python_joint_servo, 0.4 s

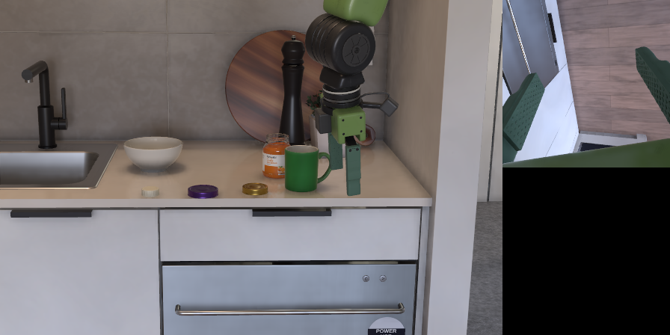R joints -18 42 119 -26 27 18, 707 156 160, -4 -22 -98, -41 89 -18, 94. Torso joints 860. Base. Camera 530 1573 540, 23 -94 -25, -97 -24 1
arm.servo_j([-0.308, 0.739, 2.083, -0.453, 0.464, 0.306])
arm.gripper.move(0.094)
torso.move(0.860)
base.move(0.000, 0.000, 0.000)

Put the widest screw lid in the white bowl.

arm.servo_j([-0.268, 0.790, 2.006, -0.719, 0.550, 0.234])
